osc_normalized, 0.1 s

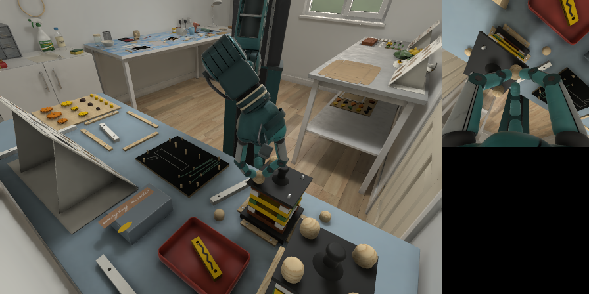R 503 82 167, -5 11 -99, -33 -94 -9, 18, tips 0 -16 152, 15 9 152, -17 10 153. Base. Camera 900 75 501, -80 -16 -58, -23 97 3

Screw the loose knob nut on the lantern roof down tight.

[-0.001, 0.000, -0.004, 0.023, -0.029, 0.278, 0.78, 0.000, 0.000, 0.000, 0.000, 0.000, 0.000, 0.000, 0.000, 0.000, 0.000, 0.000, 0.000]
